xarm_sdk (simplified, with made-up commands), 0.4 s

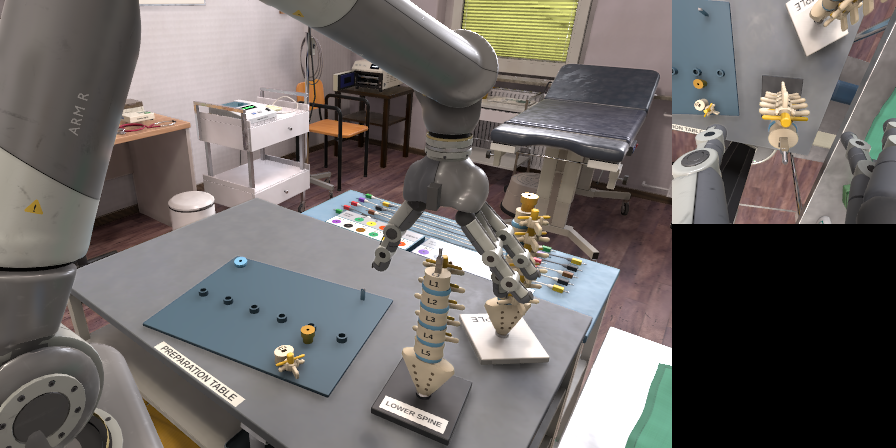R 584 -4 1041, 1 -4 -100, 47 -88 4, 152, tips 0 -91 177, 30 124 157, 0 90 178, -30 121 160. Base. Camera 111 -409 1405, 52 74 -43, 82 -57 1
arm.set_servo_cartesian([584.5, -3.6, 1040.8, 177.8, 0.4, 28.3])
arm.set_gripper_position(850)
arm.move_thumb(0.0, -90.7, 176.6)
arm.move_index(30.3, 123.9, 157.4)
arm.move_middle(0.0, 89.7, 178.1)
arm.move_ring(-30.3, 120.9, 160.4)
base.move(0.0, 0.0, 0.0)

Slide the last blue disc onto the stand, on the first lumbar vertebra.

arm.set_servo_cartesian([599.7, 21.6, 1064.3, 177.8, 0.4, 28.3])
arm.set_gripper_position(707)
arm.move_thumb(0.0, -75.9, 176.1)
arm.move_index(30.3, 124.3, 157.1)
arm.move_middle(0.0, 70.8, 178.4)
arm.move_ring(-30.3, 123.9, 157.3)
base.move(0.1, 0.0, 0.0)
